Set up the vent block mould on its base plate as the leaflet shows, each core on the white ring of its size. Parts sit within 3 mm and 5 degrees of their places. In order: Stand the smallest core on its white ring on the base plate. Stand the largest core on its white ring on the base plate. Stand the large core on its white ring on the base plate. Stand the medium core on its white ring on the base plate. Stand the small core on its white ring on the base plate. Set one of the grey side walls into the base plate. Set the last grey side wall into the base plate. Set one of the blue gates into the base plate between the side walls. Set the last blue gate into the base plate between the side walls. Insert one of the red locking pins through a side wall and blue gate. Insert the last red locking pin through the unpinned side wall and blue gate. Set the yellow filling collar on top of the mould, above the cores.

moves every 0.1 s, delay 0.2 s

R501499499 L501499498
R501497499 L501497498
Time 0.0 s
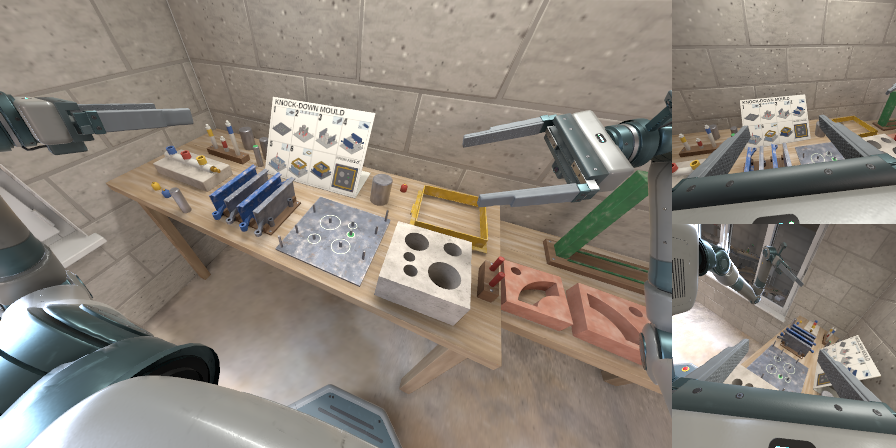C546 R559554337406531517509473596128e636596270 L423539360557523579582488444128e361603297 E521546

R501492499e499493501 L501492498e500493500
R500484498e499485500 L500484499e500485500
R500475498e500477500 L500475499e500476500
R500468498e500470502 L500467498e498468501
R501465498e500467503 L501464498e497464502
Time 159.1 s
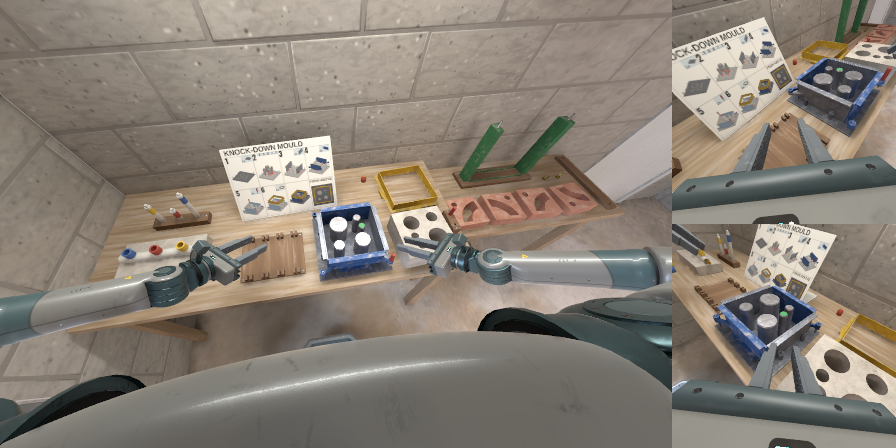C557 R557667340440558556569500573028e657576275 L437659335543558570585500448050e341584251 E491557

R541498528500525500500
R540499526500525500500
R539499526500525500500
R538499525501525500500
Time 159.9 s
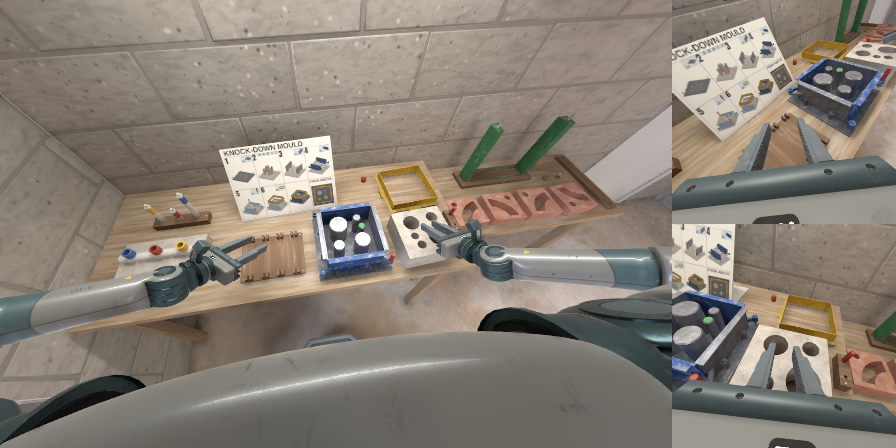C557 R582667358477557579596500528031e658576274 L437659335543558570585500448050e341584251 E491557

R538501523500525499500
R539501523500525499500
R540502523500525500500
R541504524500525500500
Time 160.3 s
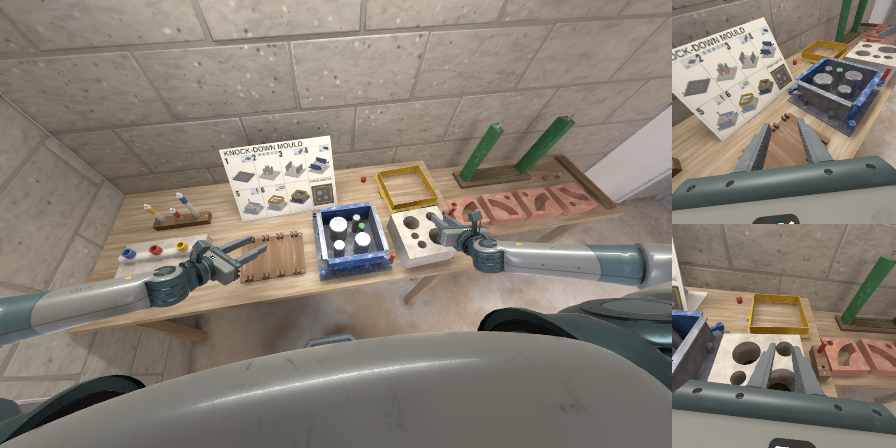C557 R594667365499557582600500501031e656579276 L437659335543558570585500448050e341584251 E491557

R542506527500525500500e488516517
R543510529500525499500e486518520
R541513528500523499500
R535517526500519499500
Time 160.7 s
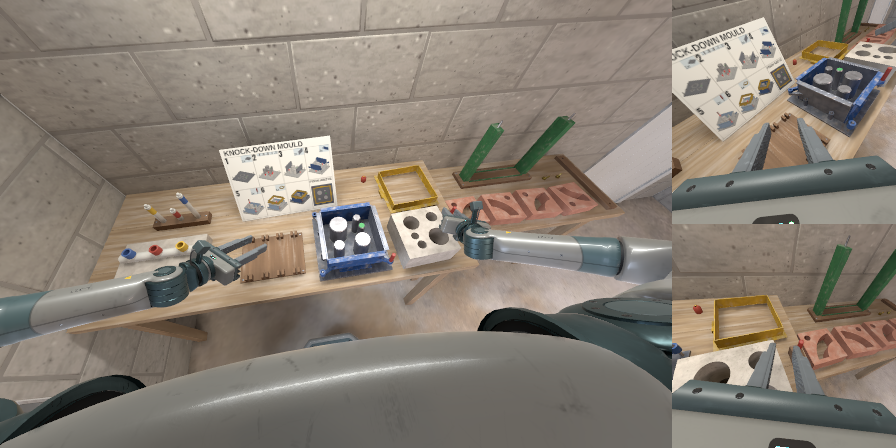C557 R607669373520558579597500475031e653583280 L437659335543558570585500448050e341584251 E491557

R525515520501514500500
R515511512500509500500
R507505505
hold
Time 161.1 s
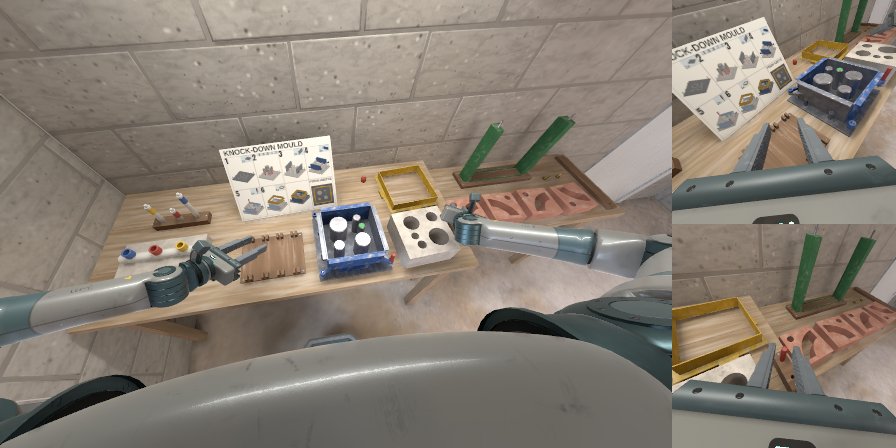C557 R617674381536557574590500456031e649589285 L437659334543558570585500448050e341584250 E491557

hold
hold
R501505503501500500500
R503511506
R505517510
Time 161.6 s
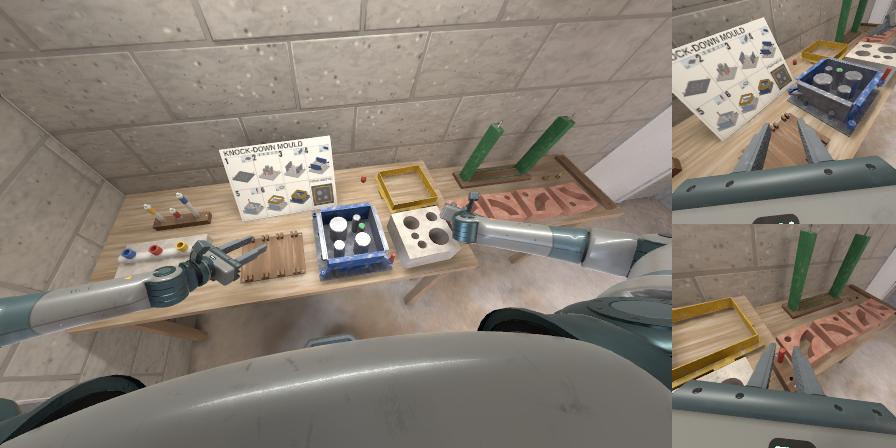C557 R619675382538558572589500454031e648591287 L437659334543558570585500448050e341584251 E491557

R506520512
R506519512
R505516509
R504510506
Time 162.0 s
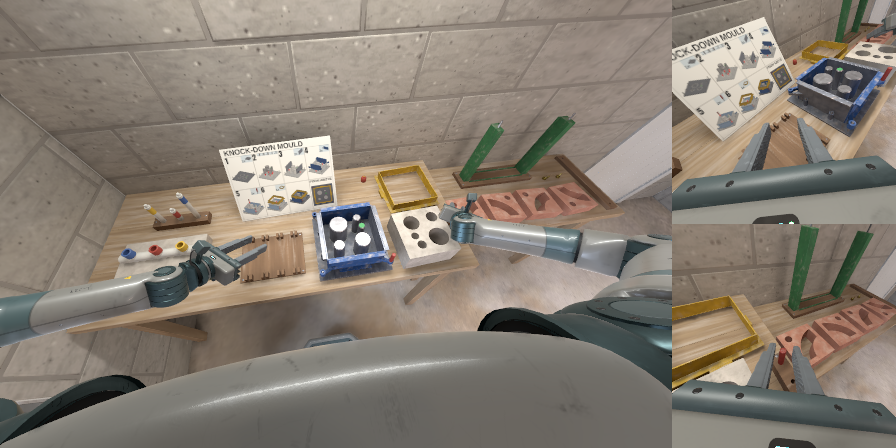C557 R620679385538557573589500454031e646594287 L437659334543558570585500448050e341584251 E491557

R502506503
hold
hold
hold
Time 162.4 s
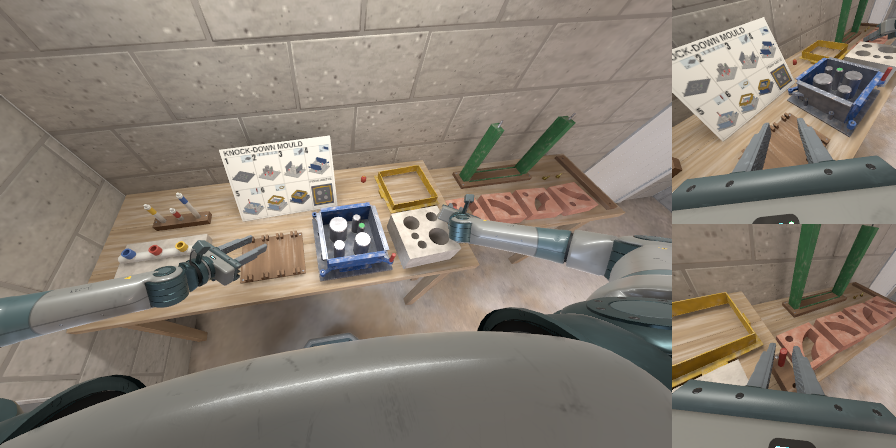C557 R621683388538557573589500454031e644596288 L437659334543558570585500448050e341584250 E491557

R500499499500500500469
hold
hold
hold
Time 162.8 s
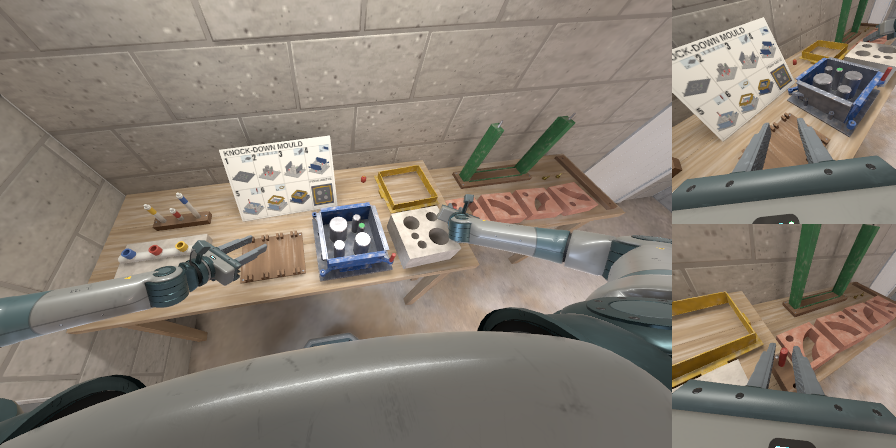C557 R621684388538557573589500454029e644596289 L437659334543558570585500448050e341584250 E491557

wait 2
R500491499
R500481499
R500467499
R497456499500498500500
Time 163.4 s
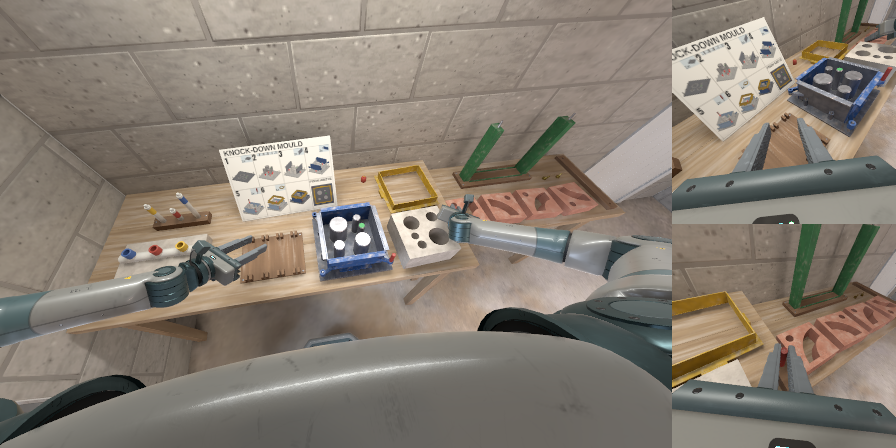C557 R621684388538557573589500454013e644596289 L437659334543558570585500448050e341584250 E491557

R489444500500495500500
R476438500500491500500
R460440500500487500500
R446447500501485500500
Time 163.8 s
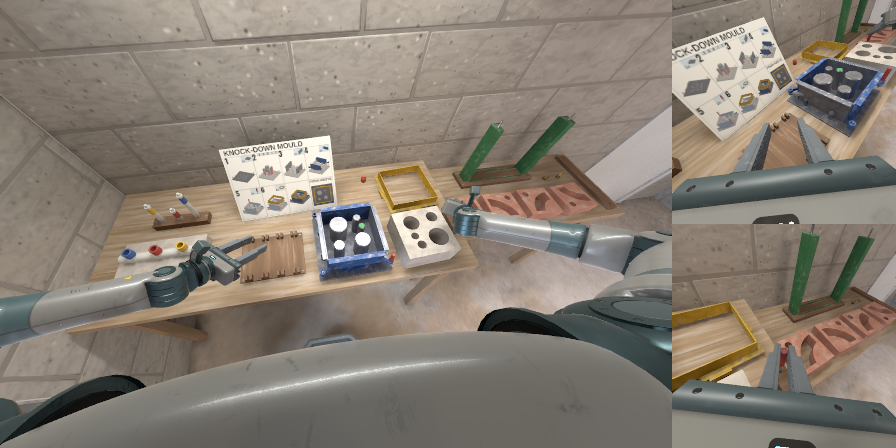C557 R620672388537557573589500455013e648590288 L437659334543558570585500448050e341584250 E491557

R435458500501483499500
R427467499501481500500
R422475499500479500500e490505516
R420481499500478500500e488507519
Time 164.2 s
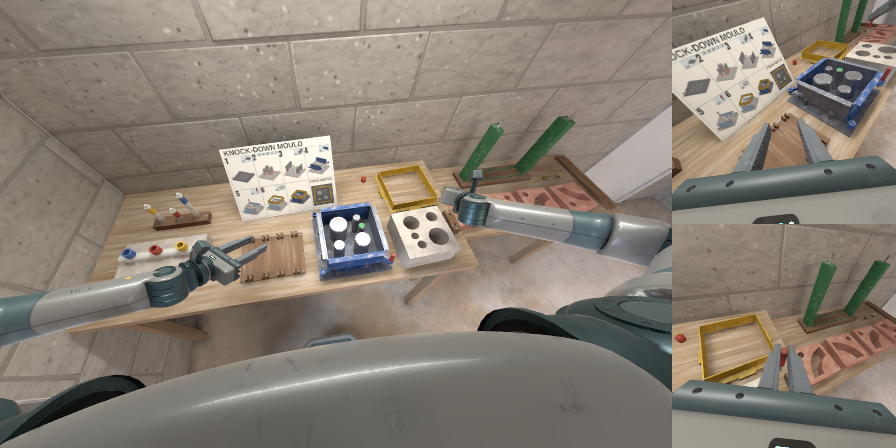C557 R606655388526557578595500468013e650583288 L437659334543558570585500448050e341584251 E491557

R419486499500477500500e485510521
R418490498500476500500e483512522
R417493497500476500500e481513523
R417495497500475500500
